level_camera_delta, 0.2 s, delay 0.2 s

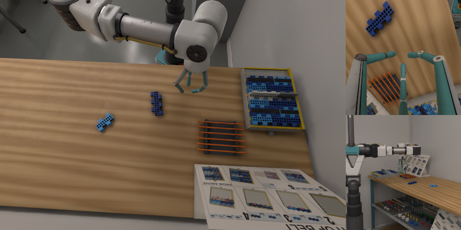R 62 574 325, -8 100 -4, 88 8 47, 32, tips 0 -29 199, 17 10 199, -17 10 199. Base. Camera 682, 0 94 34, 100 0 0

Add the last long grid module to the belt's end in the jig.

R393510474502537494501t500500500i500500500m500500500 B500500500
